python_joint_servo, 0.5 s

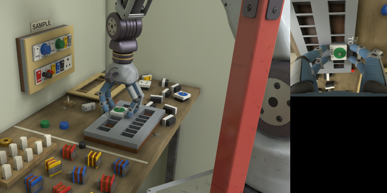R joints -10 35 115 2 30 -31, 785 94 829, 1 2 -100, 76 65 2, 59, tips 18 -37 146, 18 37 147, -18 38 146, -18 -38 146. Torso joints 381. Base. Camera -35 469 1265, 80 -45 -40, -47 -88 5
arm.servo_j([-0.181, 0.610, 2.007, 0.029, 0.515, -0.546])
arm.gripper.move(0.059)
arm.move_thumb(0.018, -0.037, 0.146)
arm.move_index(0.018, 0.037, 0.147)
arm.move_middle(-0.018, 0.038, 0.146)
arm.move_ring(-0.018, -0.038, 0.146)
torso.move(0.381)
base.move(0.000, 0.000, 0.000)

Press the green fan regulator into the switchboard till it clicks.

arm.servo_j([-0.190, 0.579, 2.001, -0.003, 0.553, -0.509])
arm.gripper.move(0.022)
arm.move_thumb(0.018, -0.020, 0.146)
arm.move_index(0.018, 0.019, 0.146)
arm.move_middle(-0.018, 0.019, 0.146)
arm.move_ring(-0.018, -0.019, 0.146)
